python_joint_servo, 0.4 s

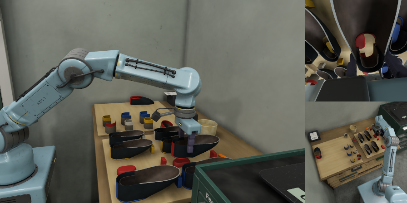R joints 34 46 24 60 -45 93 -40, 644 -248 101, -1 0 -100, 0 -100 0, 54. Torso joints 345. Camera 357 -820 416, 29 92 -28, 96 -29 3
arm.servo_j([0.590, 0.809, 0.415, 1.045, -0.793, 1.615, -0.704])
arm.gripper.move(0.054)
torso.move(0.345)

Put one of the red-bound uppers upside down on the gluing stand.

arm.servo_j([0.573, 0.817, 0.418, 1.092, -0.772, 1.541, -0.641])
arm.gripper.move(0.051)
